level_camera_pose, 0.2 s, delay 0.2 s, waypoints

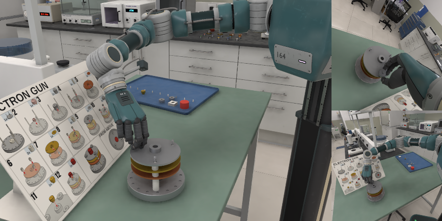R -83 405 706, 0 100 0, 58 0 -81, 14, tips 14 30 124, 24 64 125, 6 54 125, -10 40 66, -21 39 60. Base. Camera 523, 0 41 91, 100 1 0
R479601426500600500558500419014t500500500i500500500m500500500r500500500l500500500 B500500500

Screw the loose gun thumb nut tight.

R479601427500600499496499400000t502518495i499492498m500493497r500500497l500500498 B499500500
